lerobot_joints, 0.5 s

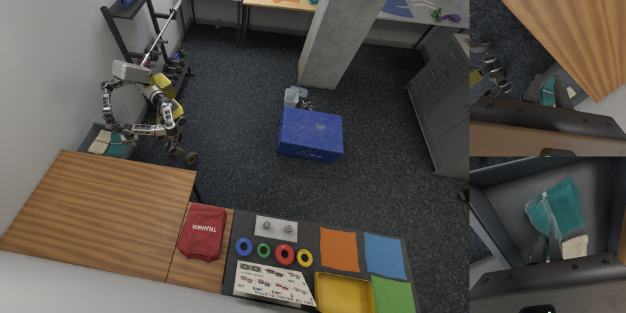R joints 68 36 -86 101 62 -69 -58, 470 -93 825, 24 18 -95, 78 54 30, 7. L joints 119 69 -112 115 -83 73 -63, 435 271 1011, 26 -16 -95, 91 -30 30, 26. Torso joints 398. Base. Camera 436 1407 2361, -34 -34 -87, -73 68 2
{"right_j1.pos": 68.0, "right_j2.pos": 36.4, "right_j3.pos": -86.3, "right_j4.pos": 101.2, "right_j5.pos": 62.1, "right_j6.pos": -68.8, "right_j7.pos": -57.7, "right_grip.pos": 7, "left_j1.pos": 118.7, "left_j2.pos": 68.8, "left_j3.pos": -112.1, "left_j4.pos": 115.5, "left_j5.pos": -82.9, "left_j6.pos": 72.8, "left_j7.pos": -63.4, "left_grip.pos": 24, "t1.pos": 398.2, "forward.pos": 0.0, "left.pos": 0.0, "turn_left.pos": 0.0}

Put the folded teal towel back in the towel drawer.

{"right_j1.pos": 66.1, "right_j2.pos": 36.3, "right_j3.pos": -88.3, "right_j4.pos": 99.9, "right_j5.pos": 62.3, "right_j6.pos": -69.4, "right_j7.pos": -60.3, "right_grip.pos": 4, "left_j1.pos": 118.7, "left_j2.pos": 68.8, "left_j3.pos": -112.1, "left_j4.pos": 115.5, "left_j5.pos": -82.9, "left_j6.pos": 72.8, "left_j7.pos": -63.4, "left_grip.pos": 24, "t1.pos": 398.2, "forward.pos": 0.0, "left.pos": 0.0, "turn_left.pos": 0.0}
